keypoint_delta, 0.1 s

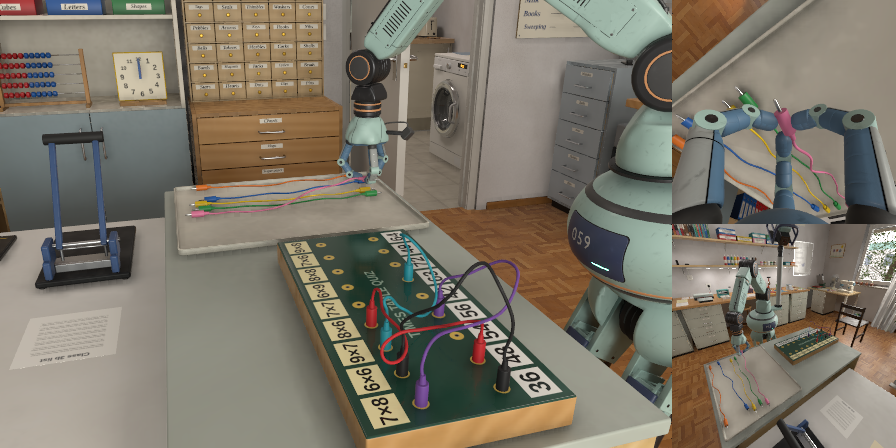R 67 379 1223, 0 100 1, -71 0 -70, 15, tips 0 -16 132, 14 8 132, -13 7 132. Base. Camera 436, 0 37 93, 100 0 0

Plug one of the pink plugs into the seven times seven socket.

R490488495489500490511500510t500501499i496498498m503500499
